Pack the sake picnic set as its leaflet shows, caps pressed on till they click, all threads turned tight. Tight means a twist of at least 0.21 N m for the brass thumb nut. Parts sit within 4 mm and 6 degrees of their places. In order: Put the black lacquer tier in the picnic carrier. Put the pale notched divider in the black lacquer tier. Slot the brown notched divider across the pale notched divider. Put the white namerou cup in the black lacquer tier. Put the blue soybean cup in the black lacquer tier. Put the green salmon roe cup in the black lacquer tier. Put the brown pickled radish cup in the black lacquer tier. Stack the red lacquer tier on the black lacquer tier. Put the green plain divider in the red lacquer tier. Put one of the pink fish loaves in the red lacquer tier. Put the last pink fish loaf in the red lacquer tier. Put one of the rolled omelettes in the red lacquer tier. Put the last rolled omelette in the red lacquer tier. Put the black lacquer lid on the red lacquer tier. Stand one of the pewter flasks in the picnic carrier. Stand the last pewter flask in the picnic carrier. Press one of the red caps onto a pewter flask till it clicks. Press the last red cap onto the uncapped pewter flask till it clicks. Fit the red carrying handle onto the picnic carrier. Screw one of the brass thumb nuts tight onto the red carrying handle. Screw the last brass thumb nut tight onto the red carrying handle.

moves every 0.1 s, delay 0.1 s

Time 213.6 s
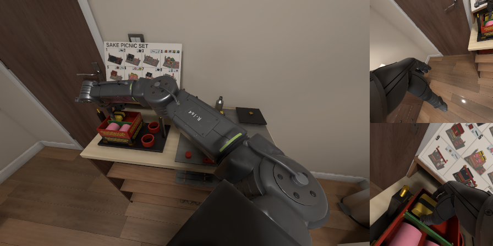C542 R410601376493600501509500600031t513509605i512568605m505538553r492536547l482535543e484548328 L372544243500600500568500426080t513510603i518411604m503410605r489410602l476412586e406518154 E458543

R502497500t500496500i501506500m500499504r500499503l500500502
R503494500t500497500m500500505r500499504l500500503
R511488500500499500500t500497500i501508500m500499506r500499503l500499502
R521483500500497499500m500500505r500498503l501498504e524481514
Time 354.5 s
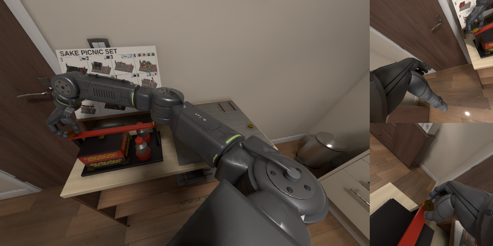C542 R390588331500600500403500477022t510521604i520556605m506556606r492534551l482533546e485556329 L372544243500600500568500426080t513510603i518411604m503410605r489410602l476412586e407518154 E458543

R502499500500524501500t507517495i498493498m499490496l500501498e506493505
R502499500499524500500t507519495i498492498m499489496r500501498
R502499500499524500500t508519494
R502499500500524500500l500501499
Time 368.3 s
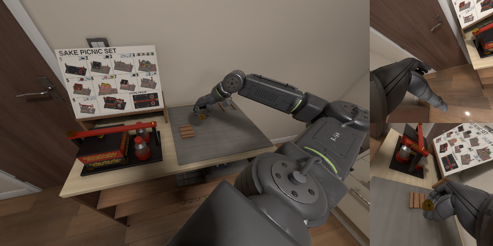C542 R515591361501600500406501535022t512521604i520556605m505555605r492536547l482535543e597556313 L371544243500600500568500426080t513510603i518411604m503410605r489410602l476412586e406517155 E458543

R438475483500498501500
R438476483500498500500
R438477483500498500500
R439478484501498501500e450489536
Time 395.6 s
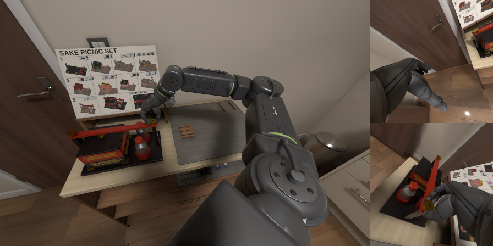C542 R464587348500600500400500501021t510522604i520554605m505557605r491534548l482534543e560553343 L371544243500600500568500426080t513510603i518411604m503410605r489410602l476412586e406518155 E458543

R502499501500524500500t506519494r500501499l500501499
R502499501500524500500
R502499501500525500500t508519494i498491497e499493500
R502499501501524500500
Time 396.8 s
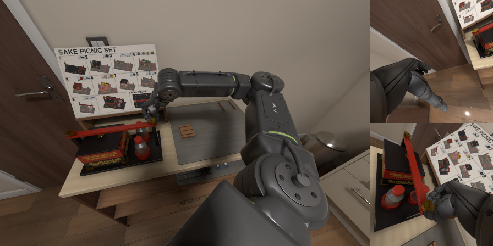C542 R464586348500600500417500556020t509522604i521555605m505555605r492536547l482535542e559550343 L371543243500600500568500426080t513510603i518411604m503410605r489410602l476412586e406517155 E458543

R501499498500517500500t513519494
R501499498500514499500
R501499499500511499500e491493502
R501499499500509500500
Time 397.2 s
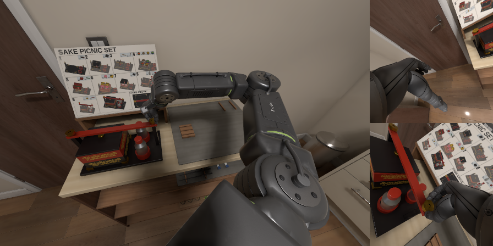C542 R464586348500600500429500570020t508523604i521555605m505555605r492536547l482535542e557549343 L371543243500600500568500426080t513510603i518411604m503410605r489410602l476412586e406517154 E458543

R501499499500509500500
R501499499500498500500
hold
hold
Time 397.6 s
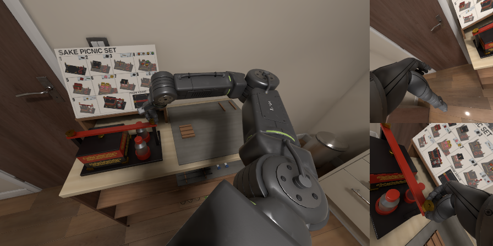C542 R464586348500600500432500573020t508523604i521555605m505555605r492536547l482535542e555548344 L371543243500600500568500426080t513510603i518411604m503410605r489410602l476412586e406517154 E458543

hold
hold
R501499498500503500500
R501499498500506500500
R500499499500509500500
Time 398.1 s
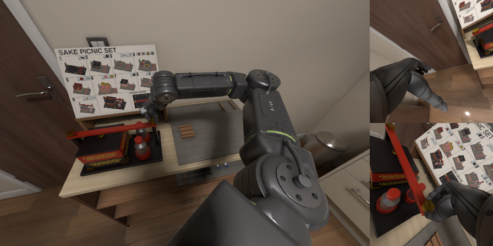C542 R464586348500600500430500571020t509523604i521555605m505555605r492536547l482535542e556548343 L371543243500600500568500426080t513510603i518411604m503410605r489410602l476412586e406517154 E458543

R500499499500510500500i497487496m500491497e492492501
R501499499500510500500
R501499499500510500500
hold
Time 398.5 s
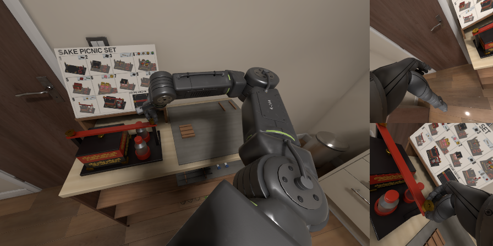C542 R464586348500600499437500578020t508523604i521555605m505555605r492536547l482535542e554546344 L371543243500600500568500426080t513510603i518411604m503410605r489410602l476412586e406517155 E458543

hold
hold
hold
Rt508510498i498493498m499495498e499495500
R501499498500502500500t500499500i500499500m500499500
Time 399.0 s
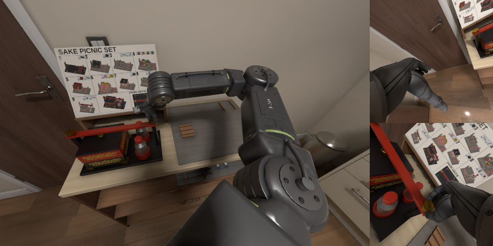C542 R464586348500600499441500581020t507523604i521555605m505555605r492536547l482535542e553545344 L371542243500600500568500426080t513510603i518411604m503410605r489410602l476412586e406517155 E458543

Ri500501500m500501500e498491499
Rt501498500i500502500m500502500
Rt502498500i500502500m500502500e499492499
Rt501497500i500503500m500502500
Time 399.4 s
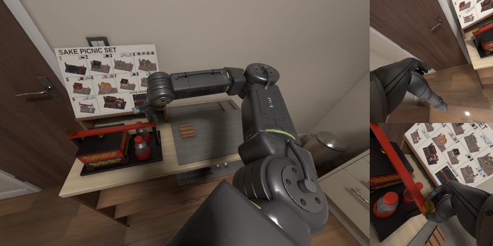C542 R464586348500600499442500582025t506521604i521558606m505558606r492536547l482535542e553543344 L371543243500600500568500426080t513510603i518411604m503410605r489410602l476412586e407517155 E458543

R501498500t503492500i499509499m500508499r500499503l500499501e500492499
R501495500t503498500i499504499m500503499l501498502e500490498
R505484500500499500500t504494501i499506500m500506500l500499504e505484495
R509474500500498500500t503491500i500508500m500509500r500499505l500499503e510480492
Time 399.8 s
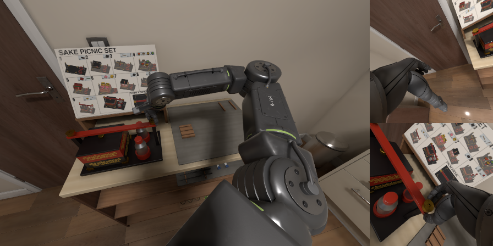C542 R464585348500600499442500582035t509516604i520564605m505563605r492535549l482533544e554540343 L371543243500600500568500426080t513510603i518411604m503410605r489410602l476412586e406517155 E458543

R510472501501495500500t502486500i500514500m500514500r500500503e514481491
R506476501501491500500t502483500i500517500m500517500r500500503l501500504e511487493
R489478501500488500500t501483499i500517499m500518500r500500502e494488498
R472475500500488500500t501487499i500512499m500513500e478483501
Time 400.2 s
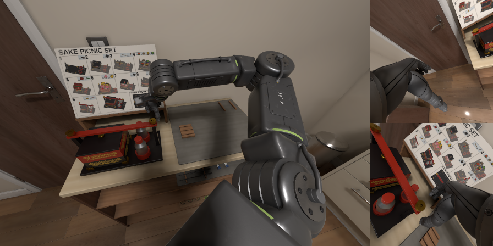C542 R466577348499600500438500579062t512503604i520577606m505577605r492535553l482533547e557535341 L371543243500600500568500426080t513510603i518411604m503410605r489410602l476412586e406517155 E458543

R471469498500488500500l500500501
R484463495500489500500r500500501e488480496
R513461493500490500500e515486490
R539463492500492500500r500499501e537493485
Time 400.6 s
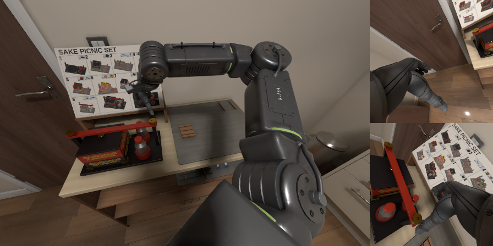C542 R459568348500600500428501569081t513490603i520589604m505589605r492534554l482533550e552529340 L371543243500600500568500426080t513510603i518411604m503410605r489410602l476412586e407517155 E458543

R557469492500493501500e552506482
R564476493500494500500e555518482
R563484494500494500500
R557490495
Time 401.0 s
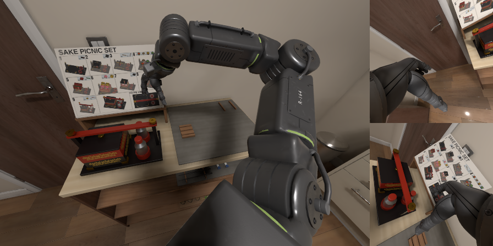C542 R473557346499600500422499562081t513489603i520589604m505590605r492534555l482533550e566530335 L371543243500600500568500426080t513510603i518411604m503410605r489410602l476412586e406517155 E458543

R547496496500497499500e535526485
R536500497e527516485
R522502497e518508489
R511501498499500499500
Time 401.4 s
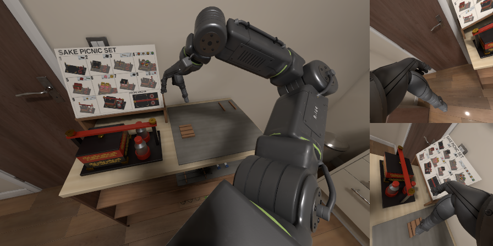C542 R490555345499600501419499559081t513490603i520589604m505590605r492533555l482533550e579539330 L371543243500600500568500426080t513510603i518411604m503410605r489410602l476412586e406517155 E458543

hold
hold
hold
hold
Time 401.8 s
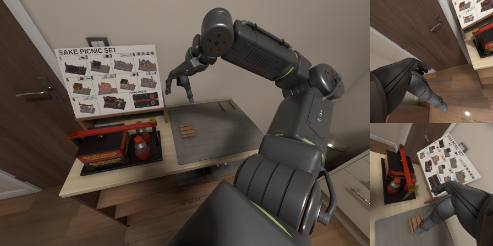C542 R493555344500600500419500559081t513490603i520589604m505590605r492533555l482533550e582540328 L371543243500600500568500426080t513510603i518411604m503410605r489410602l476412586e406517155 E458543

hold
hold
hold
hold
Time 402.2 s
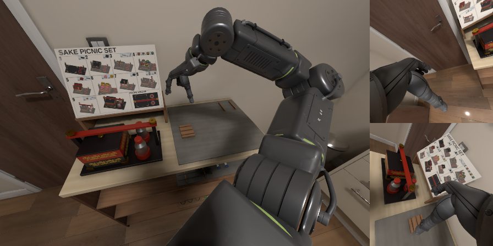C542 R493555344500600500419500559081t513490603i520589604m505590605r492533555l482533550e581540328 L371543243500600500568500426080t513510603i518411604m503410605r489410602l476412586e406517155 E458543

hold
hold
hold
hold
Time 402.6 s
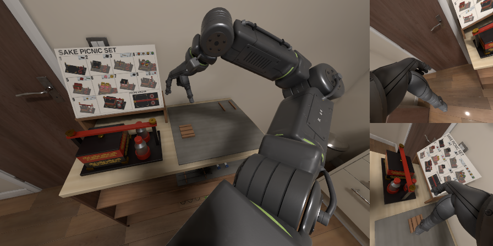C542 R493555344500600500419500559081t513490603i520589604m505590605r492533555l482533550e581540328 L371543243500600500568500426080t513510603i518411604m503410605r489410602l476412586e406517155 E458543

done
